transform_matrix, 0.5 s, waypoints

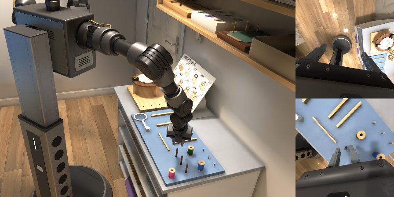R 143 -665 105, 32 13 -94, 37 -93 0, 28. L 420 221 499, 0 0 -100, 42 -91 0, 110. Base. Camera -809 -1058 930, 74 45 -50, 54 -84 5
right matrix: 0.874 0.367 0.319 0.143 0.345 -0.930 0.127 -0.665 0.343 -0.001 -0.939 0.105; gripper: 0.028
left matrix: 0.906 0.423 0.000 0.420 0.423 -0.906 -0.001 0.221 0.000 0.001 -1.000 0.499; gripper: 0.110
base: 0.000 0.000 0.000

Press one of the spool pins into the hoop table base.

right matrix: 0.874 0.366 0.319 0.144 0.344 -0.930 0.126 -0.665 0.343 0.000 -0.940 0.087; gripper: 0.022
left matrix: 0.908 0.419 -0.002 0.420 0.419 -0.908 0.004 0.222 0.000 -0.004 -1.000 0.499
base: 0.000 0.000 -0.001
